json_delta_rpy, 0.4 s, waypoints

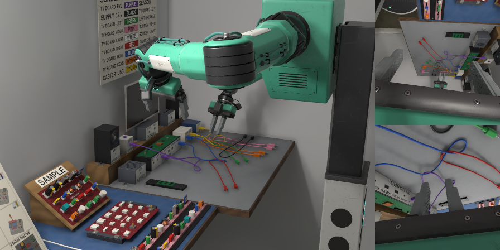R 453 -386 117, 14 48 -87, -96 28 0, 26. L 377 306 390, 3 -51 -86, 99 -11 9, 110. Base. Camera -227 1705 803, 34 -89 -29, -93 -36 1

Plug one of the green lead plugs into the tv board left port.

{"right": {"position": {"x": -48.3, "y": 7.8, "z": -9.4}, "rotation": {"roll": 0.1, "pitch": 0.0, "yaw": 31.0}}, "left": {"position": {"x": 0.2, "y": 0.1, "z": -0.1}}, "base": {"forward": 0.0, "left": -0.1, "turn_left": 0.0}}
